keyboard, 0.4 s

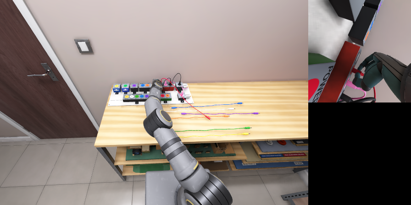R 54 582 747, 63 49 60, -68 -3 74, 3, tips 14 27 91, 15 47 93, 6 38 53. Base. Camera 645, 0 73 68, 100 0 0

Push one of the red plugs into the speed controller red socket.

> a12 r55 s20 k2 e1 j3 z10 thumb 0 -9 0 index -1 11 -1 middle 0 -1 4
